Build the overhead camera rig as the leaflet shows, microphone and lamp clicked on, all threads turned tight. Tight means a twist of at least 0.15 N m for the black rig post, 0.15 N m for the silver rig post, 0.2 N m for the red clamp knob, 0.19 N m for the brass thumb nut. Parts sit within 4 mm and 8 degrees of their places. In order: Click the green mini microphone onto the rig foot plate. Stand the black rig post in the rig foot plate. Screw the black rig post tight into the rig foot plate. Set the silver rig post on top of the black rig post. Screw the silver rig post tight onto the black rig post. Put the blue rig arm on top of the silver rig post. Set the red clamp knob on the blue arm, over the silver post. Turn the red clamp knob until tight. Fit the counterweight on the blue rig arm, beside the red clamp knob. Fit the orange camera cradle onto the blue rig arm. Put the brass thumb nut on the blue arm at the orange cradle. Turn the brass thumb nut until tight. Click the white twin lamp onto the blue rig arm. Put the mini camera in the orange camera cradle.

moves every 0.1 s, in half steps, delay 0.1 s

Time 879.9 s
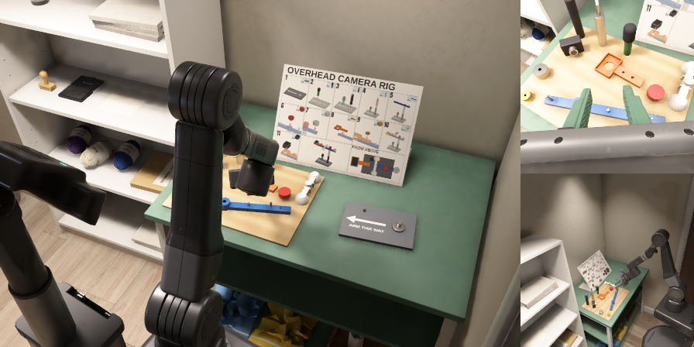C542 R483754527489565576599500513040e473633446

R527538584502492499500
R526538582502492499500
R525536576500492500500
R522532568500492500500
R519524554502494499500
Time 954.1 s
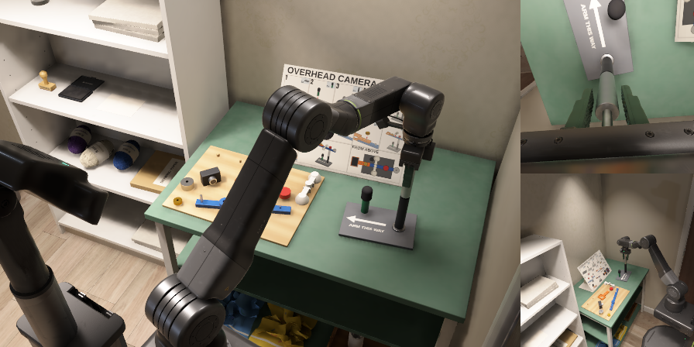C542 R584740502501600500532500595036e509654453

R499498498498394501500
R497498499497394499500
R498498501499394498500
R497498499500392500500
R499498498500392500500
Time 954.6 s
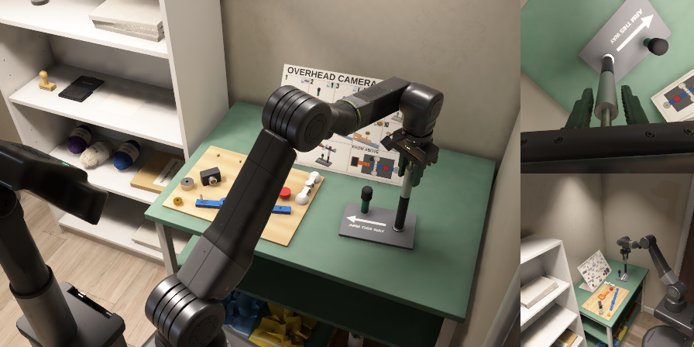C542 R584740502501600500430501572036e509654453

R499498498500394500500
R497496499499394498500
R497498499499392498500
R497498499498392501500
R499498498498394501500
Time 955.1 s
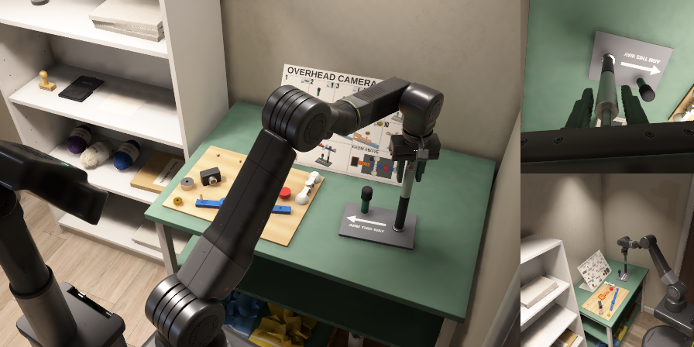C542 R584740502501600500402501480036e509653453

R498498501500394500500
R497498499500394500500
R497498499499392498500
R499498498499392498500
R497498499500394500500
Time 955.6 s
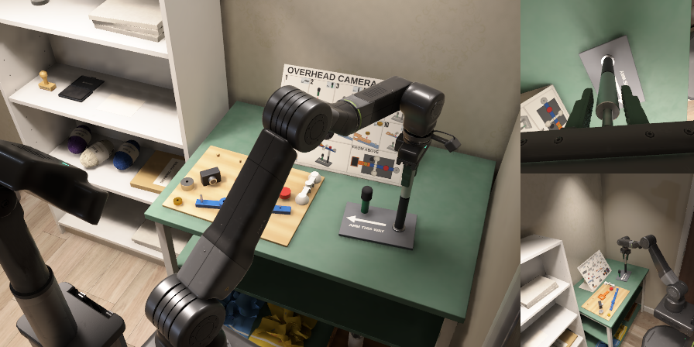C542 R584740502501600500464500407036e509653453

R497498499500394500500
R497498499500400500500
R497498499500436500500
R499498498
hold
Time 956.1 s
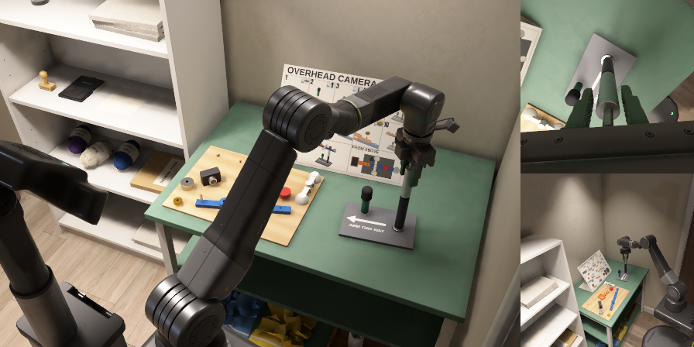C542 R584740502500600500530500405036e509654453

R497498499500500500464
R497498499
hold
hold
hold
hold
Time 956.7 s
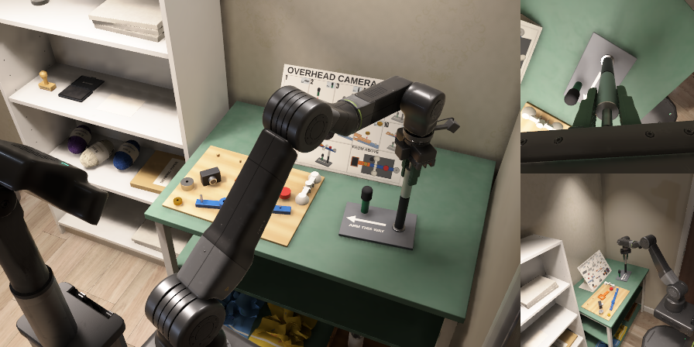C542 R584740502500600500530500405024e509654453

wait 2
R497500499500544500500
R497500499500590500500
R497502499500606500500
R497502499500606500500
R498502501500608500500
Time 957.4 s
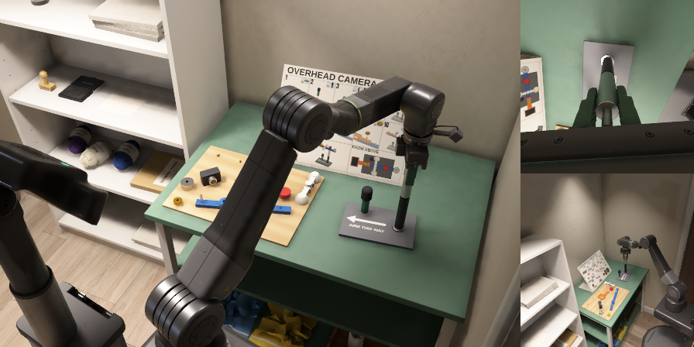C542 R584740502500600500469500405024e509654453

R498502501500608500500
R497502499502606499500
R497502499502606499500
R498502501503608501500
R498502501503608501500
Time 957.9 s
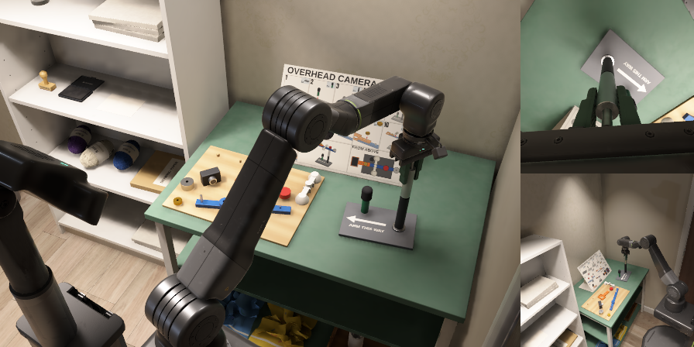C542 R584740502501600500403501474024e509654454

R498502501502608499500
R498502501502606499500
R498502501503606501500
R498502501502608499500
R498502501502608499500
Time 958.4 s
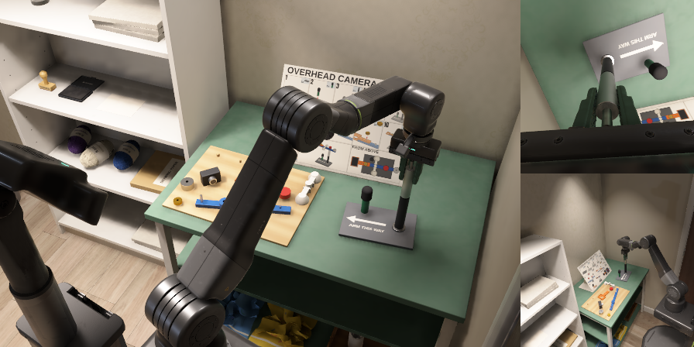C542 R584740502500600500426500567024e509654454

R498502501502608499500
R498502501502608499500
R500502500502606499500
R500502500502606499500
R498502501502608499500
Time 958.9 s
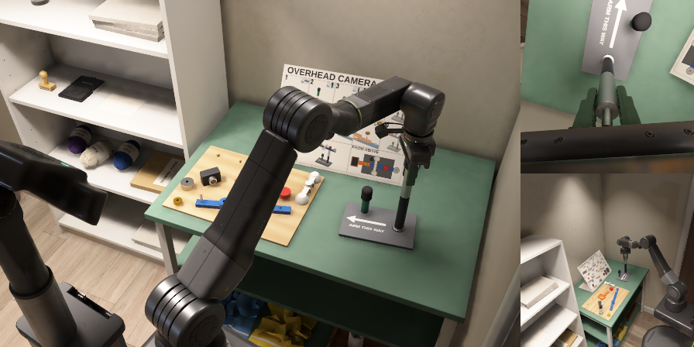C542 R584740502500600500516500599024e509654454

R498502501502608499500
R498502501502608499500
R500502500502606499500
R500502500502606499500
R498502501501608497500
